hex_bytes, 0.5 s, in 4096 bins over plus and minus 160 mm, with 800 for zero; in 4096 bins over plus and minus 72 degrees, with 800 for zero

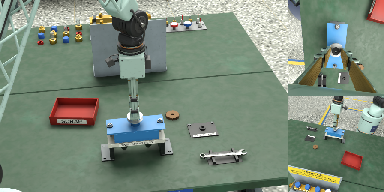R -61 946 1300, 0 100 0, -4 0 100, 39. Base. Camera 1137, -2 57 82, 100 3 0

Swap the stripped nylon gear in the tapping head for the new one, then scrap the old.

8038027FB80180081CFFF800800800
